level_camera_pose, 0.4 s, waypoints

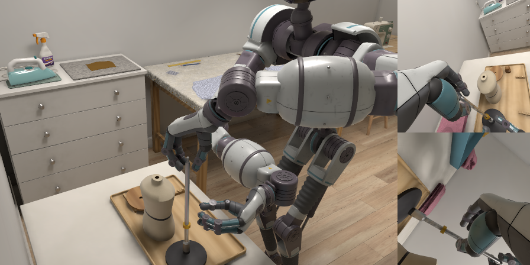R 38 656 748, -100 -1 9, -9 0 -100, 32, tips 21 32 153, 30 84 155, 6 84 154. L -12 492 747, 0 100 1, 94 0 -34, 17, tips 22 -39 153, 33 -76 155, 9 -77 155. Camera 833, 1 48 88, 100 -3 0
R509664437400499509491500400032t500500500i500500500m500500500 L497623437500600501594500466017t500500500i500500500m500500500

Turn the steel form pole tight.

R510664437400499509491500400032t500501500 L497623437499600501599501514018i500501499m501500500
